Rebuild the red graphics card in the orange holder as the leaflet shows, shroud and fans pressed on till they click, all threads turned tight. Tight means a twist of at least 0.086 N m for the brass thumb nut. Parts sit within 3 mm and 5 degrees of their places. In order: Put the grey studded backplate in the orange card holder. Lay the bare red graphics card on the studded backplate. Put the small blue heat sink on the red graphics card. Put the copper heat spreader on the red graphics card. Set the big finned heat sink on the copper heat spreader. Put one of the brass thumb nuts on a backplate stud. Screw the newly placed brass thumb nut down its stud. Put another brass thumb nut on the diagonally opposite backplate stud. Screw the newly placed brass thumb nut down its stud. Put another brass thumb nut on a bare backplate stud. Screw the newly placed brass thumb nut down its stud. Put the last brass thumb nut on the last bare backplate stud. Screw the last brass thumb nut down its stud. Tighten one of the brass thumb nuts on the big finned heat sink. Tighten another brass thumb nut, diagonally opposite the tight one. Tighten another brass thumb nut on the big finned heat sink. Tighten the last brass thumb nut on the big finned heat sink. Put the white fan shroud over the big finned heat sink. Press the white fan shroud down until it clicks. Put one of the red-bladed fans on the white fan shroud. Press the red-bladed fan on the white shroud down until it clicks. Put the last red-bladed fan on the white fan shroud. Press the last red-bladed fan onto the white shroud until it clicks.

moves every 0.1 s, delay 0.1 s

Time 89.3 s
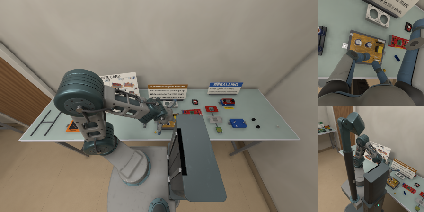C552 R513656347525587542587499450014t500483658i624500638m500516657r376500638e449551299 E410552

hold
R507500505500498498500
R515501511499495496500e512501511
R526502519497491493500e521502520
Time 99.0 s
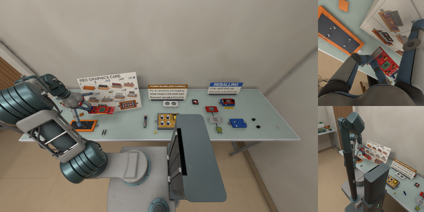C552 R372650358520597512598480501000t500493657i623500639m500509656r376500638e399561298 E410552

R448517482
R448517482
R448517482500501501500
R452517483
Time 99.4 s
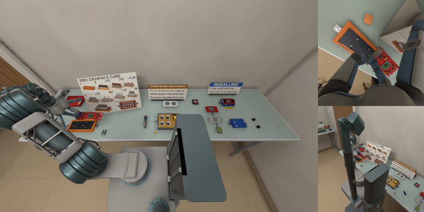C552 R350657350520597512598480502000t500493657i623500639m500509656r376500638e386570298 E410552

R458515485
R468511489
R478507493
R488504497
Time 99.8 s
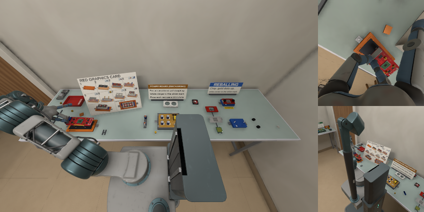C552 R333664344520597512598480501000t500493657i623500639m500509656r376500638e375581299 E410552

R495501498
hold
hold
hold
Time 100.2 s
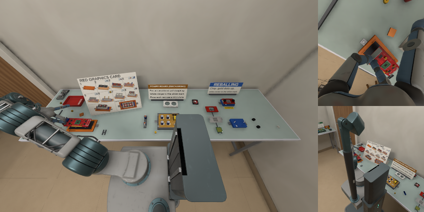C552 R329665343519597512598481501000t500493657i623500639m500509656r376500638e373584299 E410552

hold
hold
hold
hold
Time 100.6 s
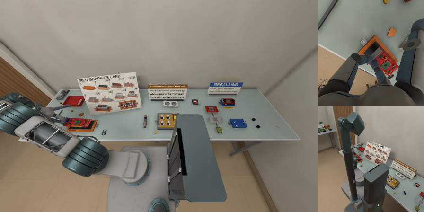C552 R329665343519597512598481501000t500493657i623500639m500509656r376500638e373584299 E410552

R502500500 B502500500
R505500500 B504500500
R507500500 B507500500
R509499500 B509500500
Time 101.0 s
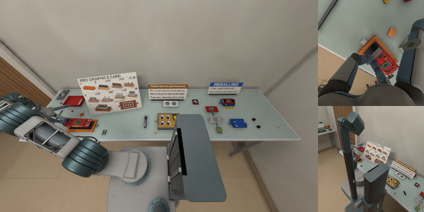C552 R330665342519597512598481501000t500493657i623500639m500509656r376500638e374583298 E410552

R511500500 B511500500
R513500500500500499500 B512500500
R515500500 B513500500
R515499500 B514500500
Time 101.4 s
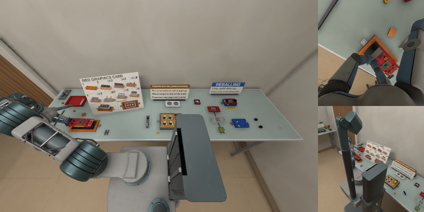C552 R335665343519597512598480501000t500493657i623500639m500509656r376500638e377579297 E410552

R516499500 B515500500
R516499500 B516500500
R516500500 B516500500
R516500500 B515500500
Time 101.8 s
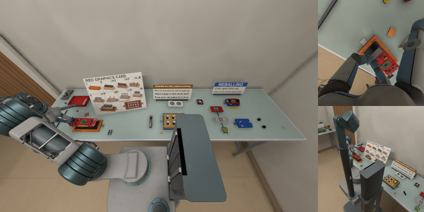C552 R341665343520597512598480501000t500493657i623500639m500509656r376500638e381575296 E410552

R515500500 B514500500
R514500500 B513500500
R512499499 B512500500
R511499500 B511500500
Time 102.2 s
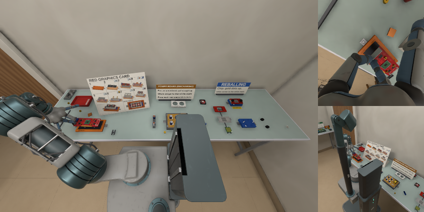C552 R347665343520597512598480501000t500493657i623500639m500509656r376500638e384572294 E410552

R509499500 B509500500
R507500500 B506500500
R505500500 B504500500
hold
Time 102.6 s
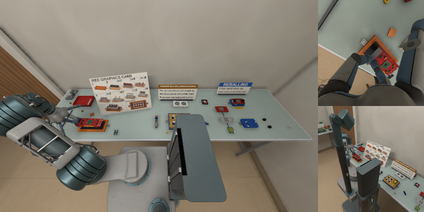C552 R351665343520597512598480501000t500493657i623500639m500509656r376500638e387570294 E410552

hold
hold
R499505501502499496500
R498511501503499494500
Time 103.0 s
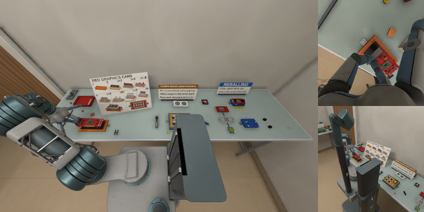C552 R352665343520597512598480501000t500493657i623500639m500509656r376500638e387570294 E410552

R498512500503499495500
R500509500502500497500
R500508500
R500510500
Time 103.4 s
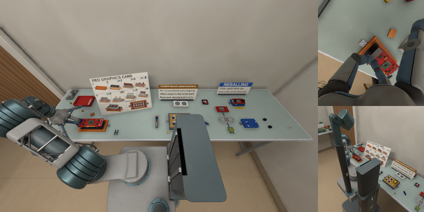C552 R351669343526595515596474501000t500493657i623500639m500509656r376500638e382573294 E410552

R500513500
R500513500
R500513500
R500512500
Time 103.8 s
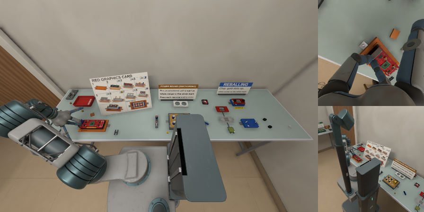C552 R351674343526595516596473501000t500493657i623500639m500509656r376500638e381576295 E410552

hold
R500502500
R500500500
hold
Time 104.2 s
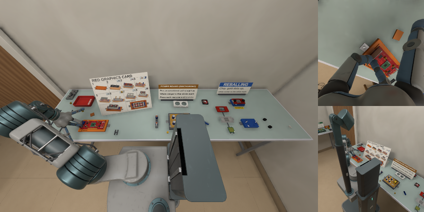C552 R351677343526595516596473501000t500493657i623500639m500509656r376500638e380577295 E410552

hold
Rt500500499m500498499
Rt500499500m500501500
Rt500498500m500502500
Rt500497500m500504500
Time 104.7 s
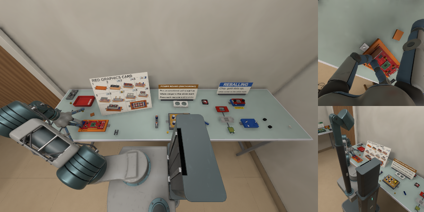C552 R351677343526595516596473501000t500492657i623500639m500510657r376500638e380577295 E410552

Rt500488500m500510500
Rt500486500m500513500
Rt500490500m500509500
hold
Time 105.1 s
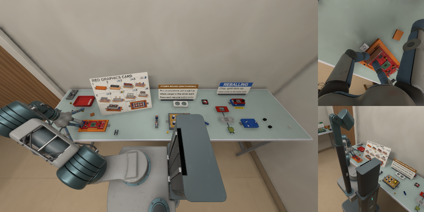C552 R351677343526595516596473501022t500480657i623500639m500520657r376500638e380577295 E410552

hold
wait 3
R500497500
R500491500
R500486500
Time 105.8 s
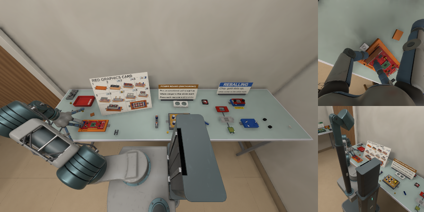C552 R351676343526595516596473501026t500478657i623500639m500523657r376500638e380577295 E410552

R501485500
R500489500i501500499
hold
hold
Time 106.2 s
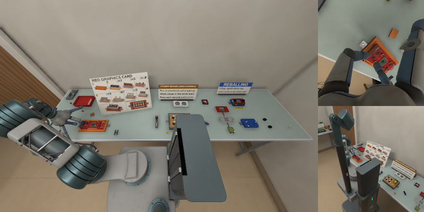C552 R351671343526595516596473501026t500478657i624500638m500523657r376500638e382575294 E410552

hold
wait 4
R501490500
R503481501500499503500
R513479501503498513500
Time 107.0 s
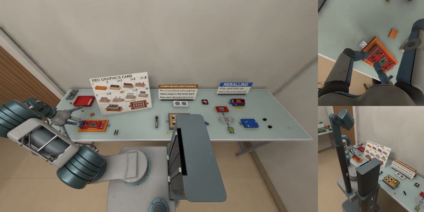C552 R351670343526595516596473501026t500478657i624500638m500523657r376500638e382574294 E410552

R523482500506497524500
R531483498508496532500
R535485498509496538500
R534488498509496539500
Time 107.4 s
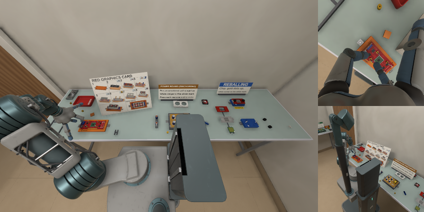C552 R358662344497597524600502504026t500478657i624500638m500523657r376500638e402559285 E410552

R526490497507497531500
R516493499505498519500
R507498501502499508500
R502500501
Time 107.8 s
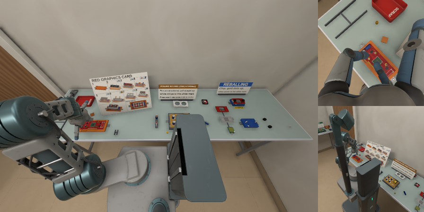C552 R368657343456583533589543511026t500478657i624500638m500523657r376500638e421552278 E410552

R500500500500500500500
hold
hold
hold
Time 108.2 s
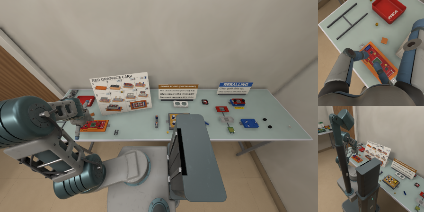C552 R369657343454582533589545512026t500478657i624500638m500523657r376500638e422551278 E410552

B496500500
B486500500
B473500500
B462500500
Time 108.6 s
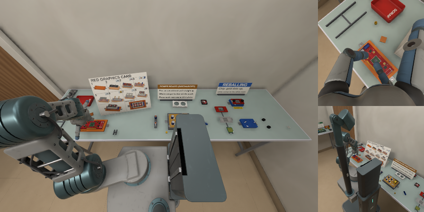C552 R369658343454583533589545511026t500478657i624500638m500523657r376500638e421551278 E410552

B453500500
B445500500
B439500500
B436500500
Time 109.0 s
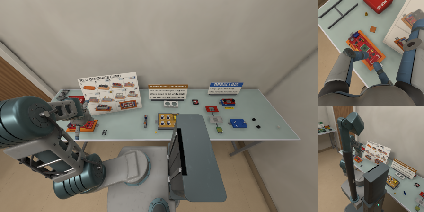C552 R369657343454582533589545512026t500478657i624500638m500523657r376500638e418551278 E410552

B435500500
B437500500
B440500500
B446500500
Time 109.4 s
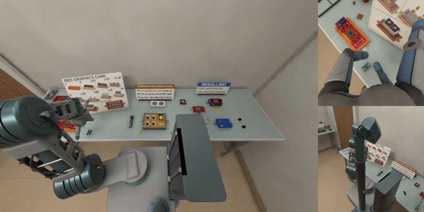C552 R369657343454582533589545512026t500478657i624500638m500523657r376500638e418551278 E410552

B454500500
B464500500
B474500500
B486500500
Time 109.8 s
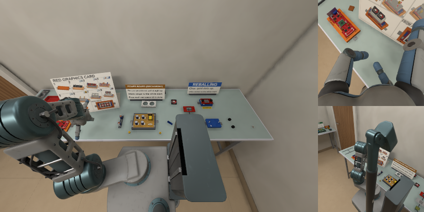C552 R369657343454582533588545512026t500478657i624500638m500523657r376500638e420551278 E410552

hold
hold
hold
hold
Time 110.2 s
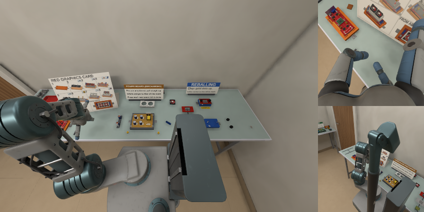C552 R369657343454582533589545512026t500478657i624500638m500523657r376500638e422551278 E410552

Rt500486500i503500497m500511500r505500504
Rt500484500r518500513
Rm500512500r519500514
Rt500494500m500509500r517500511
